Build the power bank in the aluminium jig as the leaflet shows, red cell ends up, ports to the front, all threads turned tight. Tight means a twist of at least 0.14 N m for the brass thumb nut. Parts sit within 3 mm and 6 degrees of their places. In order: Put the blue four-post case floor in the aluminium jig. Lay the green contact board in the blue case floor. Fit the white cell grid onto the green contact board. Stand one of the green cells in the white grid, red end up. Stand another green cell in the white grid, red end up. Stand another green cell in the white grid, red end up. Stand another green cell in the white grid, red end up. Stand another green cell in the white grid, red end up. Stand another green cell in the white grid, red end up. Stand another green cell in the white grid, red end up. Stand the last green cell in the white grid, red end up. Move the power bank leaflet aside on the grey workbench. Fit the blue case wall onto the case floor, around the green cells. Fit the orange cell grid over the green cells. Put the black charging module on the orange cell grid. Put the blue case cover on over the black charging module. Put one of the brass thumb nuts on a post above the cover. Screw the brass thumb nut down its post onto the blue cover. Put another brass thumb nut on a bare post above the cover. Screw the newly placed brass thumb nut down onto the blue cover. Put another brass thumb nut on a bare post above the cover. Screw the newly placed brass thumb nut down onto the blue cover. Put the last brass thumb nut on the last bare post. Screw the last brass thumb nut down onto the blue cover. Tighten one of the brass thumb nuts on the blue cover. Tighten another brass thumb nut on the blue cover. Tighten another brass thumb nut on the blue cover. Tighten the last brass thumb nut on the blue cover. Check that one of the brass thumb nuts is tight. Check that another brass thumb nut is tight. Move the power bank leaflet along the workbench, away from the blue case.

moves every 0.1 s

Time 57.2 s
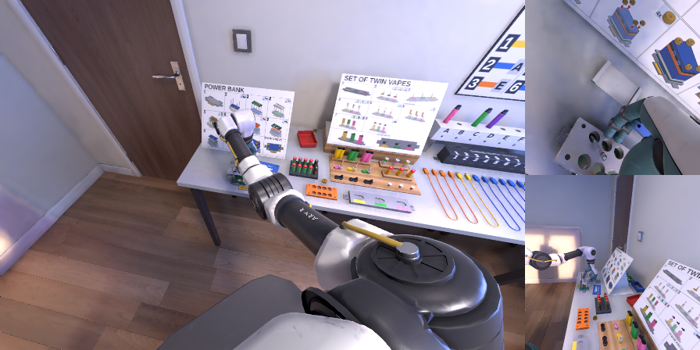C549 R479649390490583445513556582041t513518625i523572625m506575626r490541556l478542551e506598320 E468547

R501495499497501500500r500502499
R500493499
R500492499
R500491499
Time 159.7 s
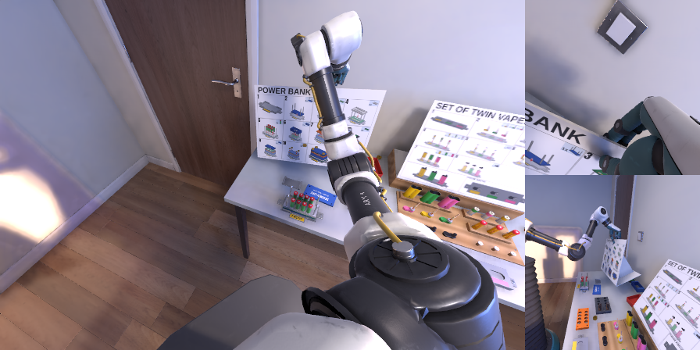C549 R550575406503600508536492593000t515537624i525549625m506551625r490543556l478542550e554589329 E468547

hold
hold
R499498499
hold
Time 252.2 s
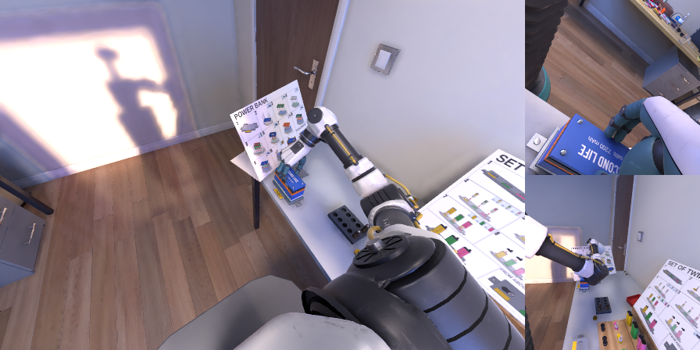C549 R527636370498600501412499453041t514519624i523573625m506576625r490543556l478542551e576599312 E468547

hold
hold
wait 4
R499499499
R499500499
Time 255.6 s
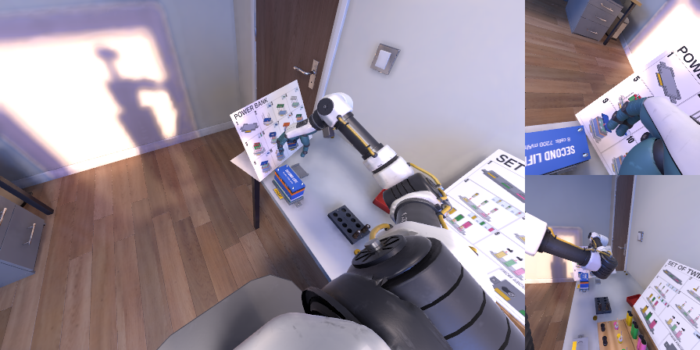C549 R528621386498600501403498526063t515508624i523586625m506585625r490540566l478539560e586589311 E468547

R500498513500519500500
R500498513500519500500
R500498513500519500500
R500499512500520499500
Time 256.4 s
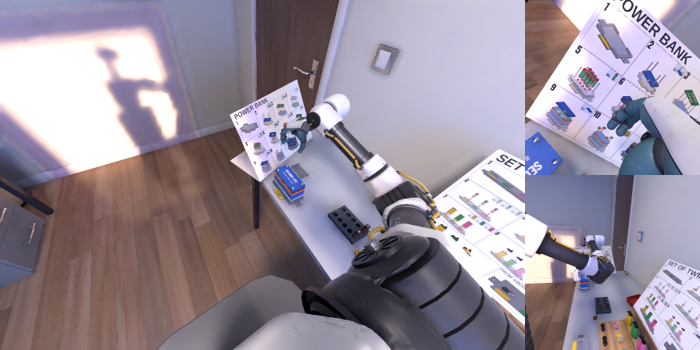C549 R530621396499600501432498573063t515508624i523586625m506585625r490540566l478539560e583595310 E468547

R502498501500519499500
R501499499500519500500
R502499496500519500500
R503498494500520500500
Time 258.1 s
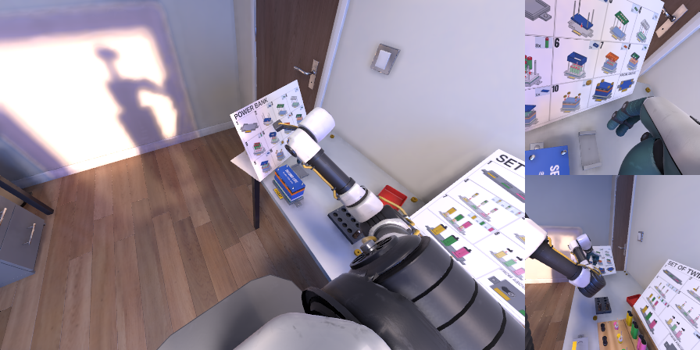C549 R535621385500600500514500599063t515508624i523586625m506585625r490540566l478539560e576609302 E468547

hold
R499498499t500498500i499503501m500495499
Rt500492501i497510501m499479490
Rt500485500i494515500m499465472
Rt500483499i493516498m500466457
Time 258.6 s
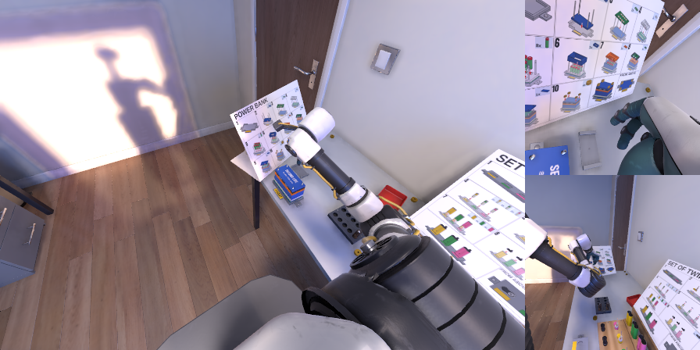C549 R535621385500600500514500599066t515497625i519599626m503556606r490540566l478539560e576608302 E468547

Rt500488498m502480465
hold
Rm500498493
Rm500499494
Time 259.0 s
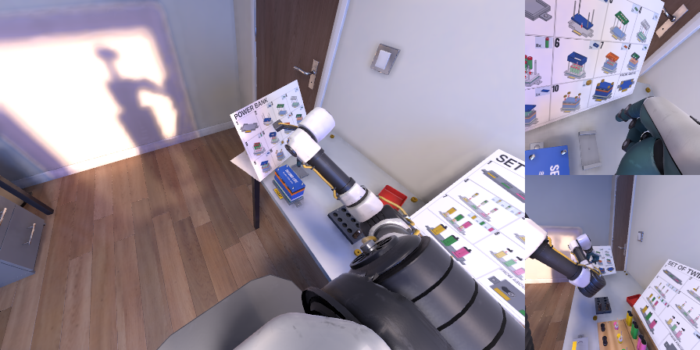C549 R535621385500600500514500599072t515488623i516605624m506544578r490540566l478539560e576608302 E468547

B500500499
Rm500500497 B503501493
B507503481
B512505467
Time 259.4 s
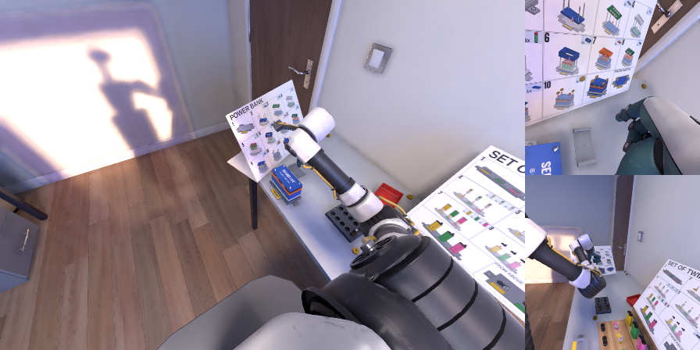C549 R535621385500600501514500599072t515488623i516605624m506543574r490540566l478539560e575609303 E468547

B517506454
B521508442
B524509435
B527510427
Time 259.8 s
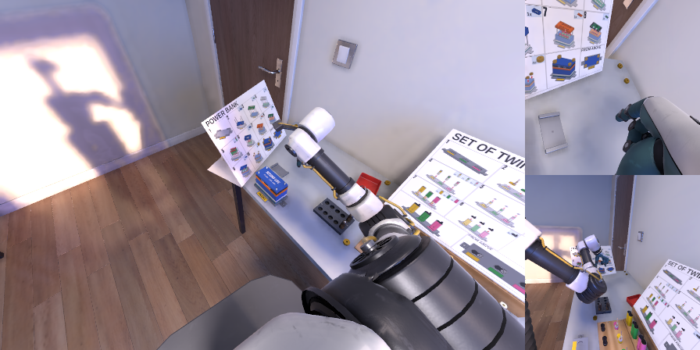C549 R535621385500600501514499599072t515488623i515605624m506543574r490540566l478539560e575609304 E468547

B528510425
B528510423
B527509426
B526509431
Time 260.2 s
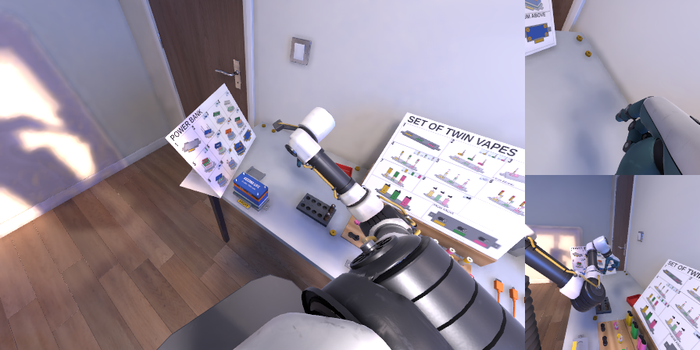C549 R535621385500600500514500599072t515488623i515605624m506543574r490540566l478539560e577608302 E468547

B523508439
B519507448
B514506459
B510504473
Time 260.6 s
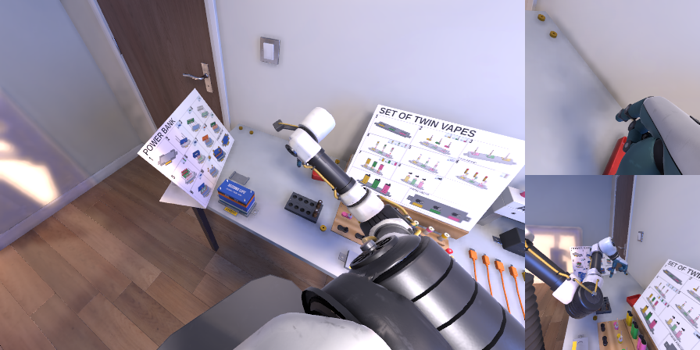C549 R535621385500600500514500599072t515488623i515605624m506543574r490540566l478539560e577608302 E468547

B505502487
hold
hold
hold
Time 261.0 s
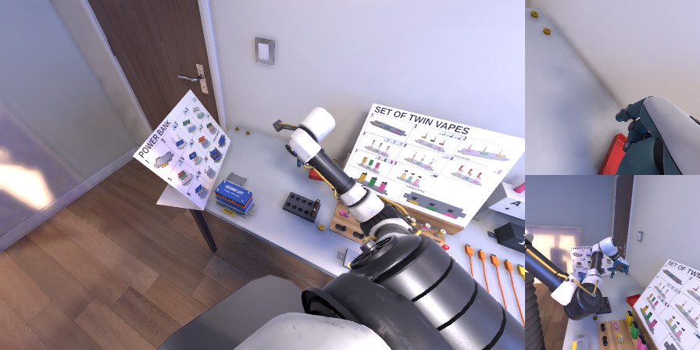C549 R535621385500600500514500599072t515488623i515605624m506543574r490540566l478539560e577608302 E468547

hold
R511498507500501498500t500503501i499494502
R525498515499503496500t500511501i499484501
R536498522499504495500t500511501i500485501
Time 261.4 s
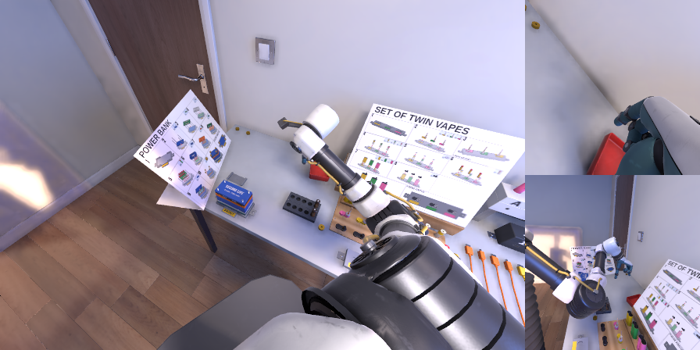C549 R542621389503600499516500599059t515495625i515594626m506543574r490540566l478539560e580605303 E468547

R541498525499504495500t500513500i500489499
R544498526499504494500t500511500i500489500
R544498526499504493500t500512500i500487500
R544499527499505493500t500513500i500487500
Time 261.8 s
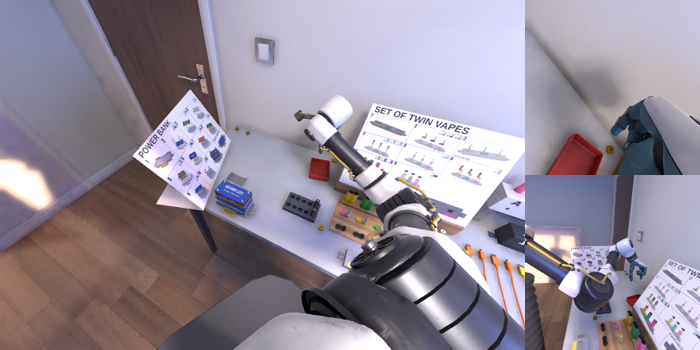C549 R560621400512599497522501598037t515509624i515579625m506543574r490540566l478539560e583597307 E468547

R544501527499505493500t500511500i500489500
R543508526499505494500t500510500i500495500
R541516524499504494500t500505500i500499500
R535527521499503494500i501494499r500500499
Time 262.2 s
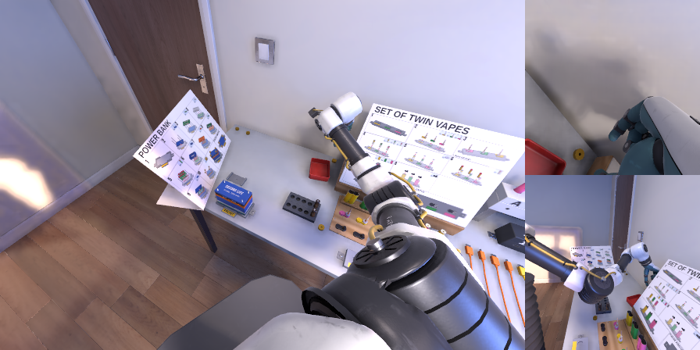C549 R579626411519598493528501596023t515520624i515573625m506543574r490540566l478539560e577597312 E468547

R528536516500503495500t500502500i500498500r500501500
R518545510t500504499i500496499
R510548505501501497500t501513498i501490498m500500497r500500498l501501498
R503542501t500503500i500498500m500501500r500499500l501500500
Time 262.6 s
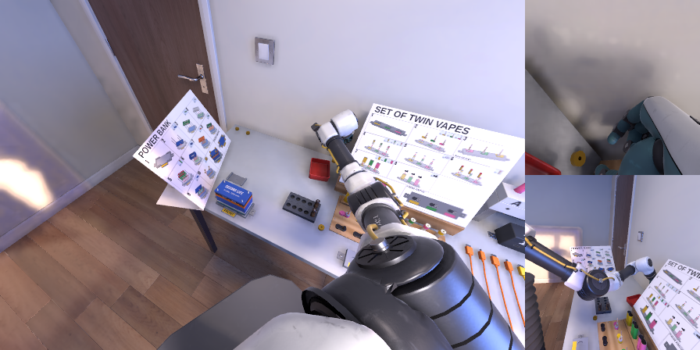C549 R586645415523597492531501595012t515527623i516565624m506543572r490541565l479539559e569601315 E468547

R499532499t501508499i501493499m500500499r500500498l500500498
R498518498t500495501i499506501m500500502r500500501l500500501
Ri499505501r500500501l500500501
hold
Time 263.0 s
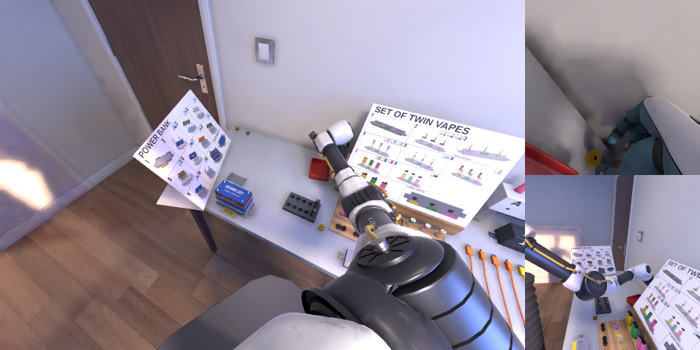C549 R586652415523597492531500595016t515525624i515569625m506543574r490540566l479539559e565604314 E468547

hold
hold
R500506498
R500513497500500501500
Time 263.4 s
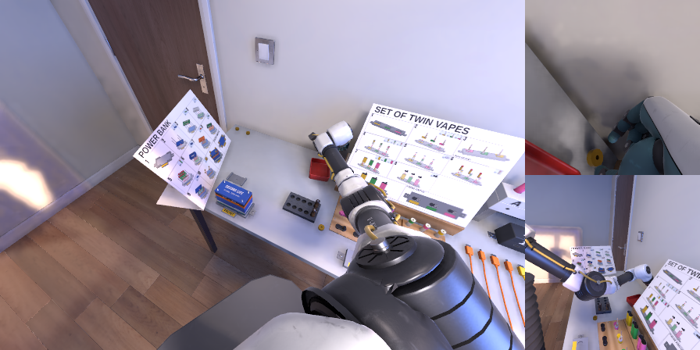C549 R586654415523597492531500595018t515524624i515570625m506543574r490540566l479539560e565604314 E468547

R500515497
R500512497
R499506498
hold
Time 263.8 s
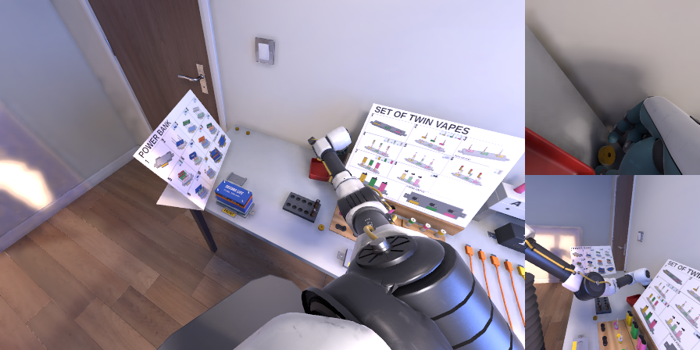C549 R586658415523597493531500595018t515523624i515570625m506543574r490540566l479539560e563605314 E468547

Ri500501500
Rt500505500i500495500
hold
hold
Rt500505500i500494500
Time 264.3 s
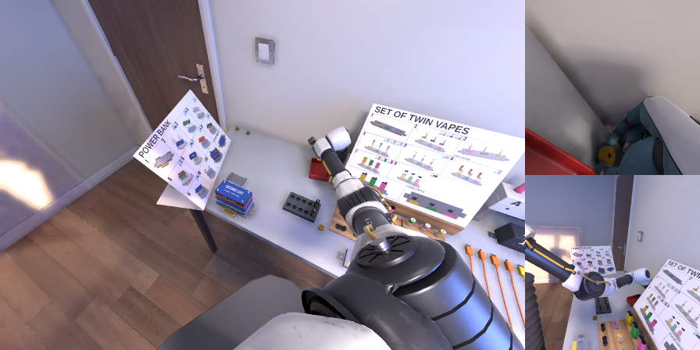C549 R586658415523597493531500595014t515527624i515567626m506543574r490540566l479539560e563605315 E468547

Rt500504500
Rt500505500i501494500
Rt500504500i501492500
Rt500499500i501494499
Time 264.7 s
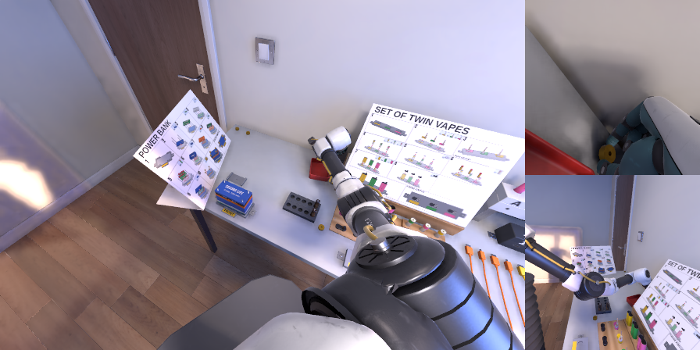C549 R586658415523597493531500595008t515531625i515564627m506543574r490540566l479539560e563605315 E468547

Rt500505498i501492497l500500499
Rt501511496i502488495m500500497r500500497l500500497
Rt502517495i502486495l501500497
Rm500500497r500500497
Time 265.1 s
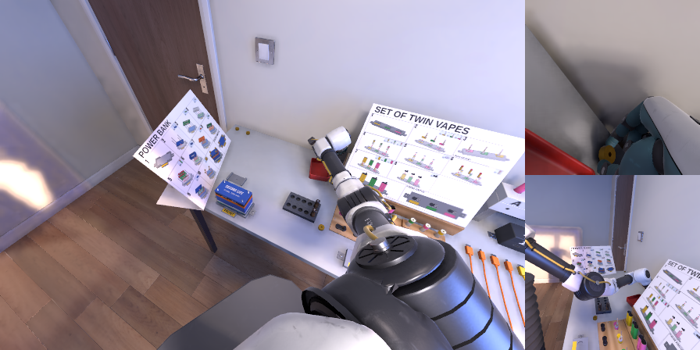C549 R586658415523597493531500595007t515531624i515561625m506544572r490540564l479539557e563605314 E468547

Rm500500497r500500497l501501498
Rm500500497l501500498
Rm500500497r500500497l500500498
Rm500500497r500500497l500500498
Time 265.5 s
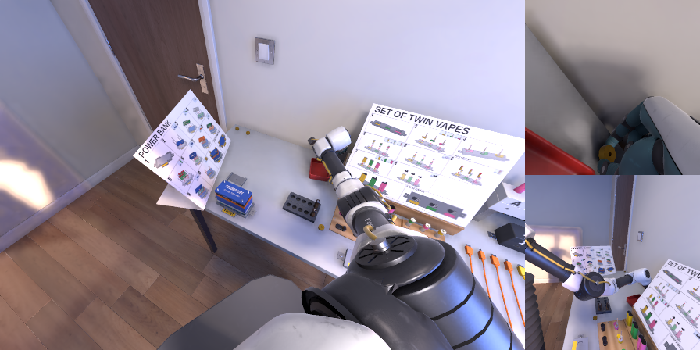C549 R586658415523597493531500595006t515531624i515561625m506544568r490540560l479539555e563605314 E468547

R500492498
R500478498m500500497r500501497l500501498
R497461498t502512496i502488496m500500497l500501498
R492451497t501508498i501492498m500500497
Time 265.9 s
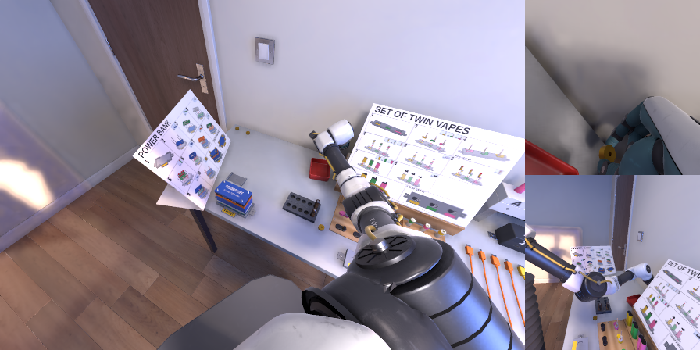C549 R585648415523597493531500595006t515532624i515562626m507544565r490541557l479541552e566604313 E468547

R484449495t501507498i501493498m500501498r500502499l500501499
R475453493500499500500t501509498i501491498
R464462492t501510497i502489497
R456473491499499500500t501512497i502488496r499501499
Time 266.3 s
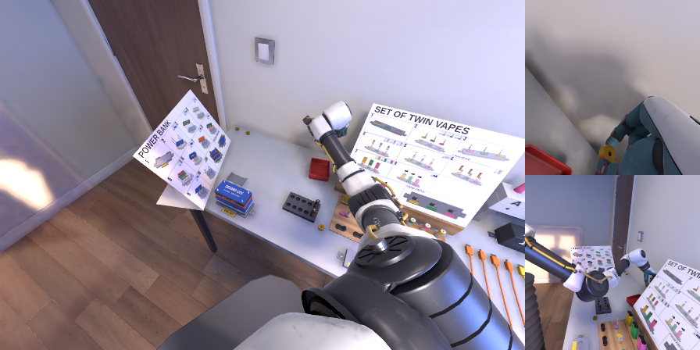C549 R574632412523597493530500596007t515531624i515562626m507545563r490542557l478541551e569602314 E468547

R450483490499499500500t501513496i502486495
R448491490500499500500t502514496i502485495
R447496489500499500500m500500499
R447498489t502513496i502488496
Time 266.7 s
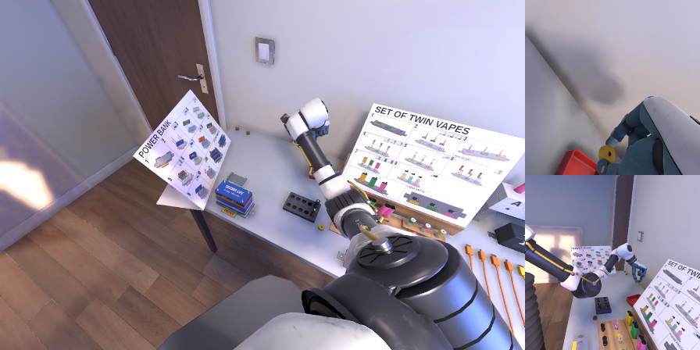C549 R553629408523597494528500596007t515531624i515561625m507545563r490543556l478541551e556608315 E468547

R447498489500498500500t501508498i501493498
R447498489t501507498i501494498
R453498490t500507498m500500501r500500501
R462498492m500500502l500500501
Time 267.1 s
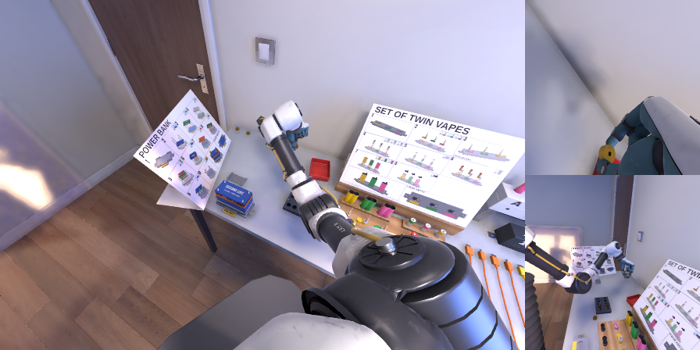C549 R533628405523597494527499596007t516531624i515562625m507545563r490543556l478541551e539613314 E468547

R475498494500499500500
R488498496
hold
hold
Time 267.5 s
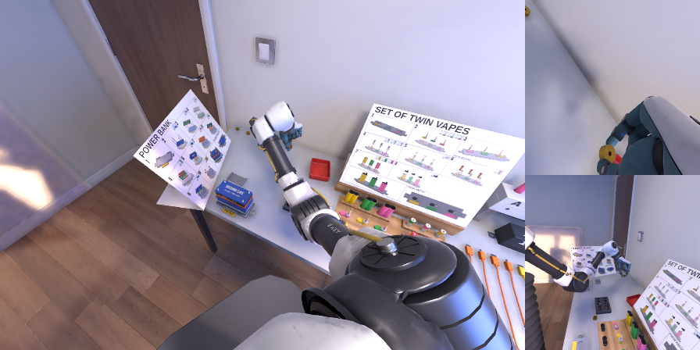C549 R528628404523597494526499597007t515531624i515562625m507545564r490543557l478541552e533614313 E468547

hold
hold
B500502497
B499510490
B497521480
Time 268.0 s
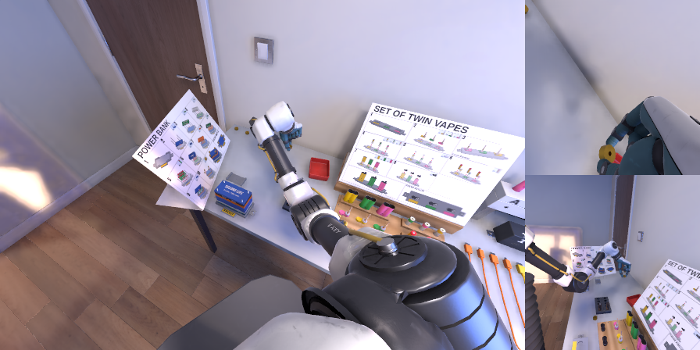C549 R528629403523597494526500597007t515531624i515562625m507545564r490543557l478541552e532614312 E468547

R497496496500500500500 B496531469
B496541459
B495550451
B495557445
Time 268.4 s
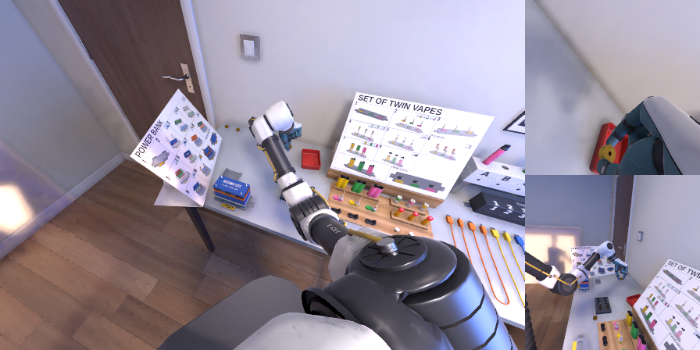C549 R527628403523597494526500597007t515531624i515562625m507545564r490543557l478541552e531614310 E468547

B495561440
B495563437
B494565435
B495564436
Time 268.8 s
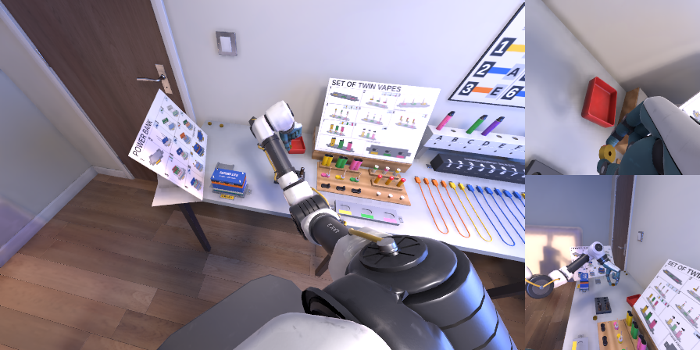C549 R528629404523597494526500597007t515531624i515562625m507545564r490543557l478541552e533613313 E468547

B495560440
B495556444
B495548452
B496540461
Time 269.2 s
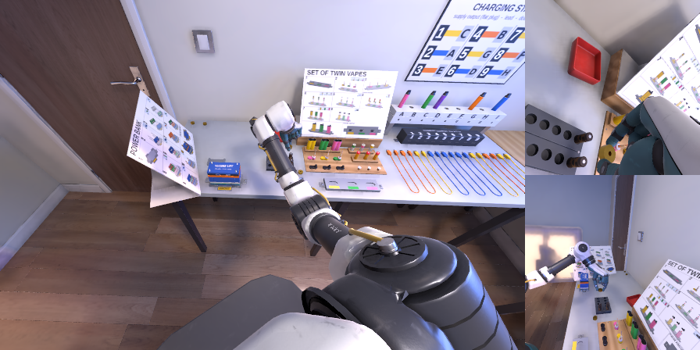C549 R529628404523597494526500597007t515531624i515562625m507545564r490543557l478541552e534613315 E468547

B497531470
B498519480
B499509491
hold
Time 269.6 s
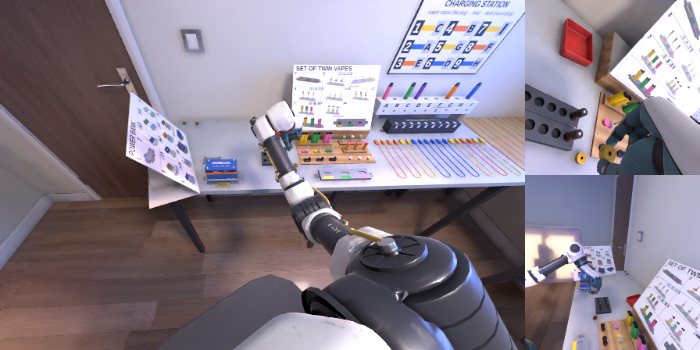C549 R529628404523597494526500597007t515531624i515562625m507545564r490543557l478541552e535613314 E468547

hold
hold
hold
hold
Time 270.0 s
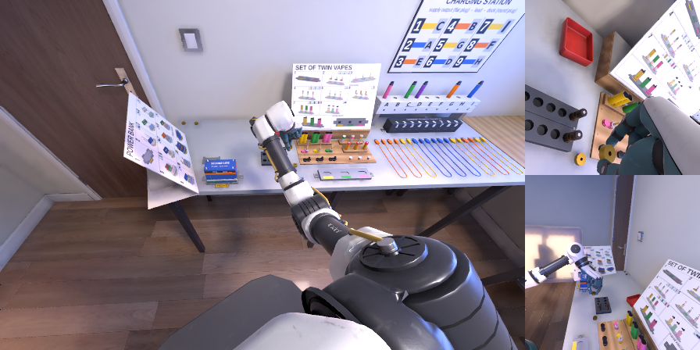C549 R528629404523597494526500597007t515531624i515562625m507545564r490543557l478541552e533613313 E468547

hold
hold
hold
hold
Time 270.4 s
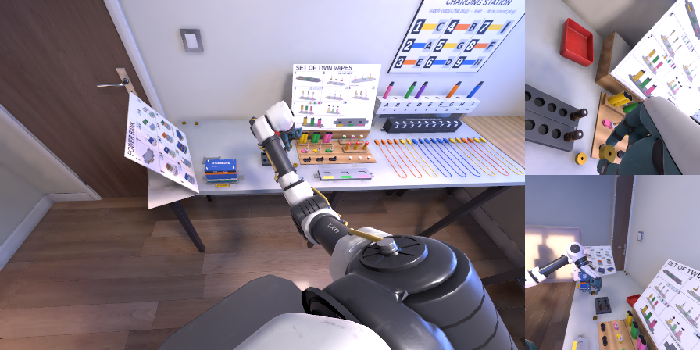C549 R528629404523597494526500597007t515531624i515562625m507545564r490543557l478541552e533614313 E468547

hold
R485498495
R469498492500499500500
R455498490t501507498m500500501r500500501
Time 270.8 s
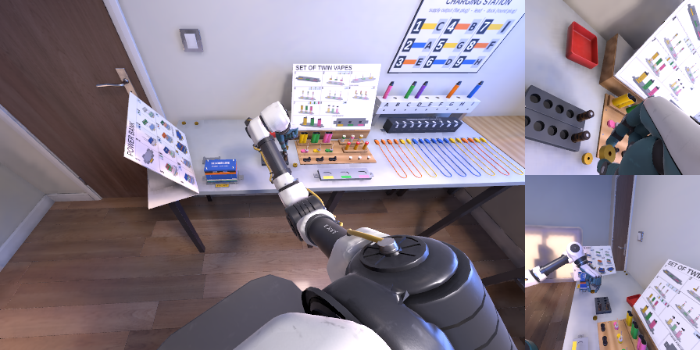C549 R522629402523597494525500597007t515531624i515562625m507545564r490543557l478541552e528614312 E468547

R449498489501499499500
R446498488501498499500
R447498488
R448498488500499499500
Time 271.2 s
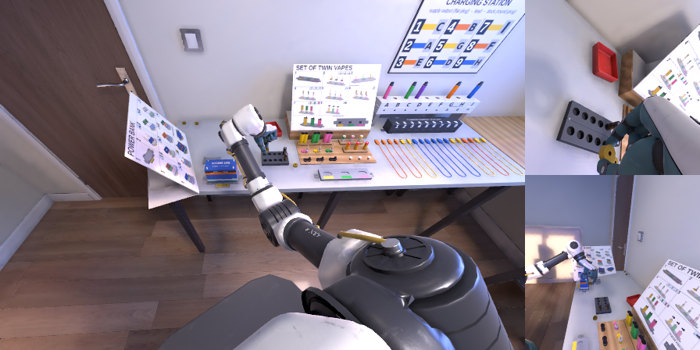C549 R501628398524597495523499597007t515531624i515562625m507545565r490543558l478541552e511613308 E468547

R447499487501499499500
R446498487501498500500
R449500488
R462506491500499500500
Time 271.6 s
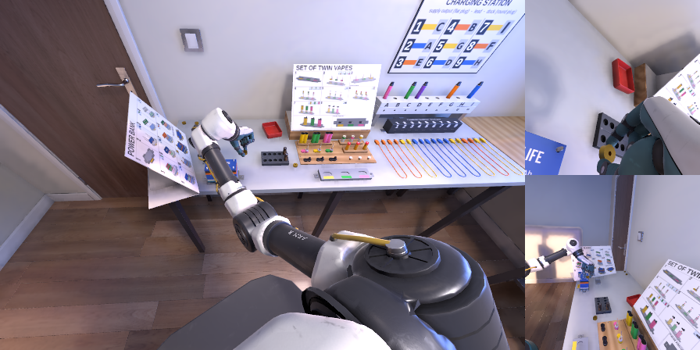C549 R480629394525597496522498598007t515531624i515562625m507545565r490543558l478541552e496608304 E468547

R476513494
R489510497
hold
hold
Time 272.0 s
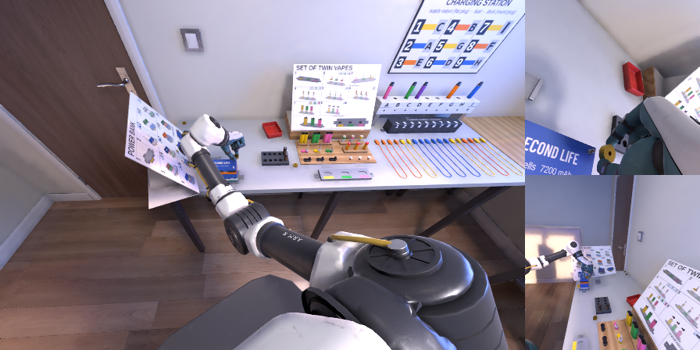C549 R473633392525597496521499598007t515531624i515562625m507545565r490543558l478541552e493607302 E468547

R500498498
hold
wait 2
R499499499
R497499500501500499500
